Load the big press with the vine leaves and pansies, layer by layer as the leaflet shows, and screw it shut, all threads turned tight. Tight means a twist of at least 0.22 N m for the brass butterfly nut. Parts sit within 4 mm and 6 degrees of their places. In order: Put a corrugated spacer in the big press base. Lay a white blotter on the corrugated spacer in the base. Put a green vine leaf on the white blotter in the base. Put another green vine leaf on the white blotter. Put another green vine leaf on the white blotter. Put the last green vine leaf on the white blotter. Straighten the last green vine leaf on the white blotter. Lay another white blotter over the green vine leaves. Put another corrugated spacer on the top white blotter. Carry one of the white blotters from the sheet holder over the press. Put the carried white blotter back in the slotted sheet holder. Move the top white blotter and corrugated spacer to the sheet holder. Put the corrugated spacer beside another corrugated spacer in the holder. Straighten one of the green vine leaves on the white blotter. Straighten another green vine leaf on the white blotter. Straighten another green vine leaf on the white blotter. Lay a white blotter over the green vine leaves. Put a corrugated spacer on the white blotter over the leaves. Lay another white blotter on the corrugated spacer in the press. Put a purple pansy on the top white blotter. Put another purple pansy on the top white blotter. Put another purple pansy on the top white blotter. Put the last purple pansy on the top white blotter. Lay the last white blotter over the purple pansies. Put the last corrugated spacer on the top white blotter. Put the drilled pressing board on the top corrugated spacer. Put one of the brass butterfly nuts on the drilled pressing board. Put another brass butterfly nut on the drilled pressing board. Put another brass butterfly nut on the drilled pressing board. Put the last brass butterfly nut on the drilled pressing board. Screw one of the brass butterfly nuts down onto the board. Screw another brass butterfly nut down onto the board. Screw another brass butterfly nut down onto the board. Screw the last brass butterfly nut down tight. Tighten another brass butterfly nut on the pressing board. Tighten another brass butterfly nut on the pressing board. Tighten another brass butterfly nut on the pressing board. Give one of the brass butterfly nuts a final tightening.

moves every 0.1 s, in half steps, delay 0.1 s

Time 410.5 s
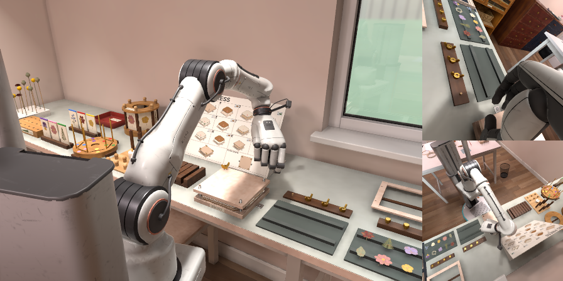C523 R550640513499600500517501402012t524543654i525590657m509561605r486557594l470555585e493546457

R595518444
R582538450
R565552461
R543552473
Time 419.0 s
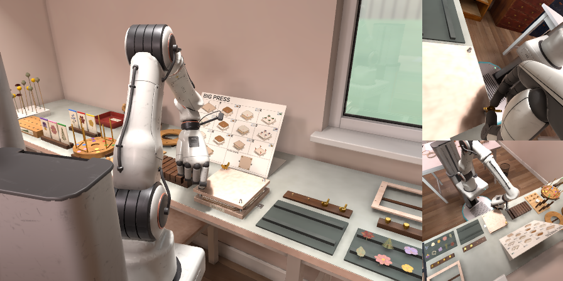C523 R485648503495599511517512402002t525550654i526582657m509564589r485561579l469560572e465523441

R497500494516500502500
R500498494511500503500
hold
R500500500501500501500
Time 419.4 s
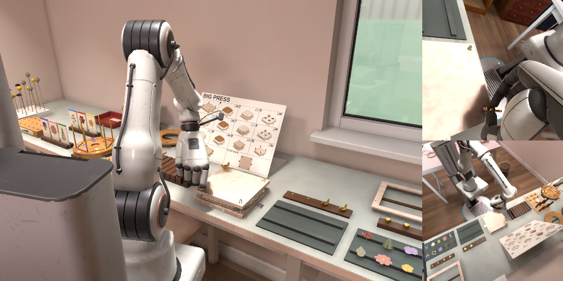C523 R485648503494598519516519403002t525550654i526582657m509564589r485561579l469560572e464521437

Ri501493497
R500498497
hold
R500502497
R501506499
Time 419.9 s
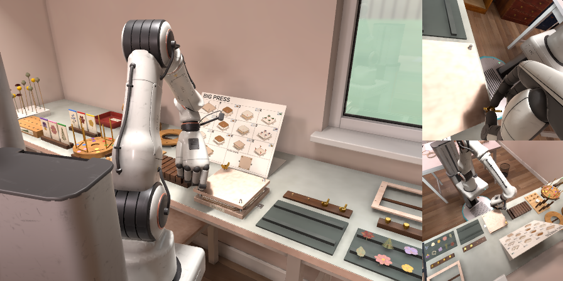C523 R485648503494598519516520403002t525549654i526581657m509564589r485561579l469560572e464520437

R501506499
R500506497
hold
hold
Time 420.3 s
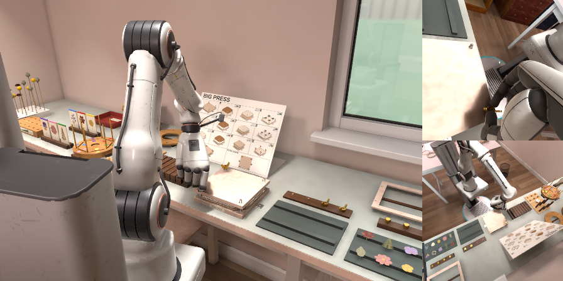C523 R485650503494598519516520403002t525549654i526581657m509564589r485561579l469560572e465521437

hold
Rt500503499i500497498
Rt500500499i500499500
Rt500499500i500501500
Rt500498500i500502500
R500498500t500497500i500503500
Rt500496500i500503500
Rt500494500i499508500m500498507r500498506l501498505
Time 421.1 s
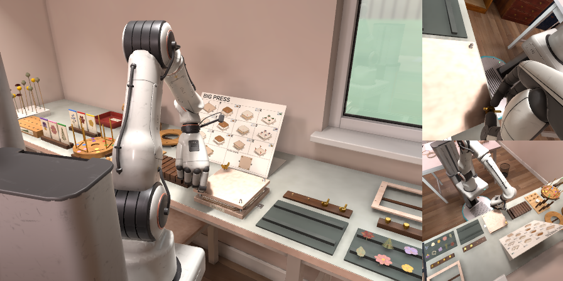C523 R485650503494598519516520403006t525546655i526583657m509564589r485561579l469560572e465521437

Rt500497500m500497510r500498505l500498504
Rm500498512r500497510l501497508
Rm500500509r500500506l500499505
Rm500501506r500500505l500500504
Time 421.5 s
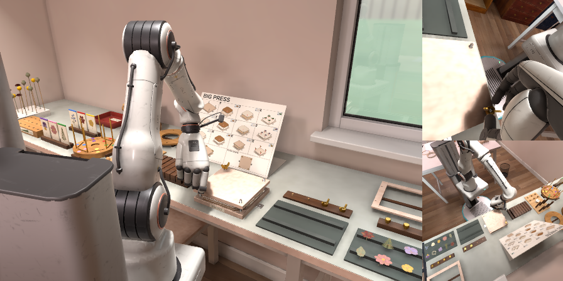C523 R485650503494598519516520403012t525543654i525590657m509561600r486558588l469556579e465521438

Rr500500503l501500502
Rm500500502r500500503l501500502
Rr500500502l501500502
Rr500499502l500500502
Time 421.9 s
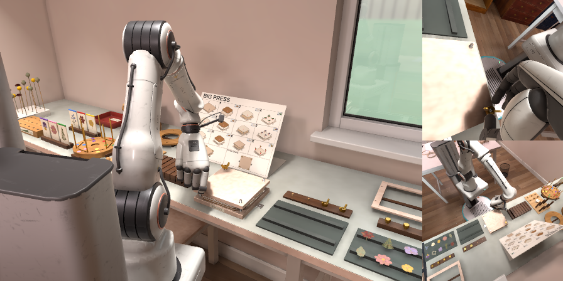C523 R485650503494598519516520403012t525543655i525591657m509562605r486558592l469556583e465521438

hold
Rl501499501
R500488497l501499501
R500470497
R517456495
R546456493499500499500
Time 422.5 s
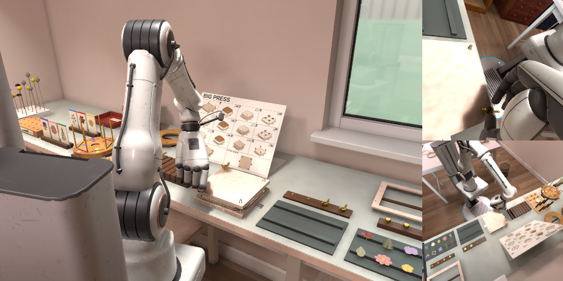C523 R485648503494598519516520403012t525543655i525591657m509562605r486557594l470556585e464520436

R575468490496500498500
R601480485493500498500
R614490484493500498500
R618496483494500497500
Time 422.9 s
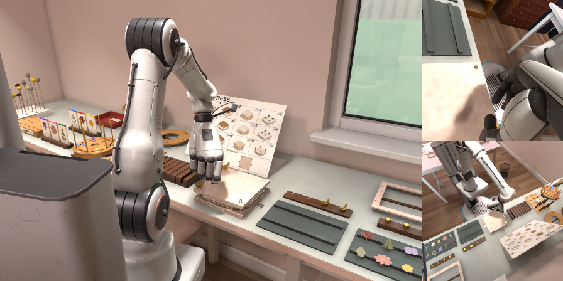C523 R499640501494598517517517403012t525543655i525591657m509561605r486557594l470555585e468520434

R618500483494500497500
R617502481494500497500
R617502484495500494500
R618502483495500494500
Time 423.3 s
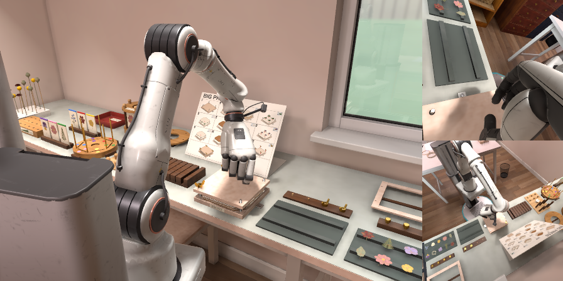C523 R525639497494599512517513402012t525543655i525591657m509562605r486557594l470555585e478523438

R615502482493500496500
R618502483
R617502484496500496500
R615500482495500494500
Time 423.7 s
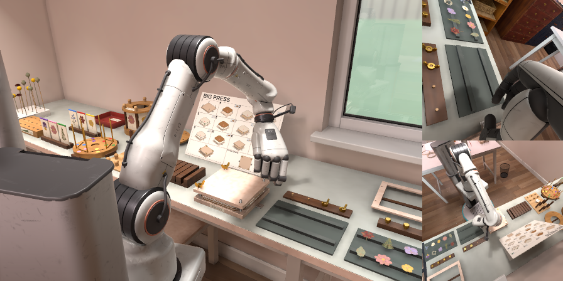C523 R551640494496600508517508402012t525543655i525591657m509562605r486557594l470555585e489530442

R618506483495500494500
R617516484496500496500
R604532485496500496500
R590548487495500494500
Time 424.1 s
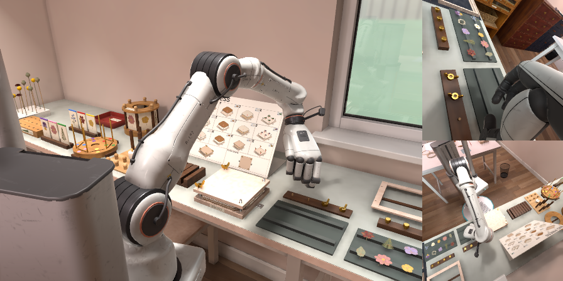C523 R576642490497600504517504402012t525543655i525591657m509562605r486557594l470555585e502541446

R567552492
R544544494499498496500
R524528497499498496500
R509512497
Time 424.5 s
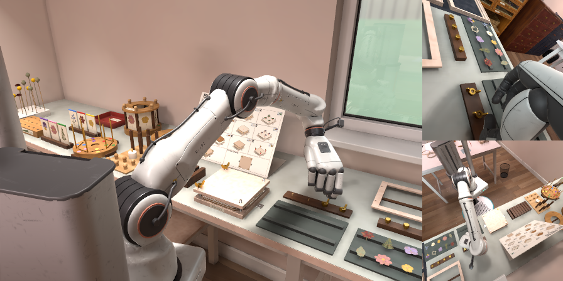C523 R592652488499600500517500402012t525543655i525591657m509562605r486557594l470555585e512555449

hold
hold
hold
hold
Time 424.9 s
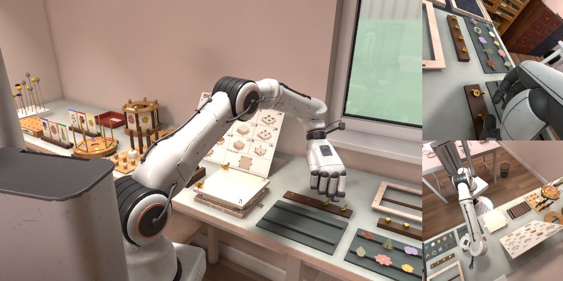C523 R593653488500600500518500402012t525543655i525591657m509562605r486557594l470555585e513556450

hold
R497498500
hold
R497498500
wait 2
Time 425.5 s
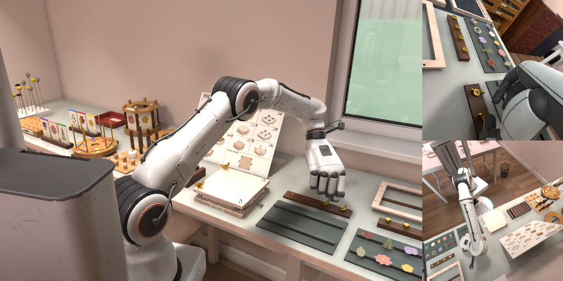C523 R593653488500600500518500402012t525543655i525591657m509562605r486557594l470555585e512556450

R494512497
R492528497500500497500
R493536498
R496534498
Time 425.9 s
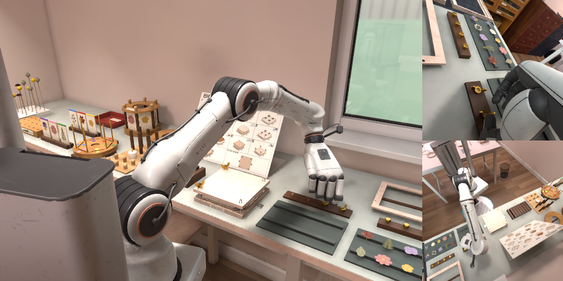C523 R592658488501600500518500402012t525543655i525591657m509562605r486557594l470555585e512556450

R497528497
R499516499
R499506499
hold
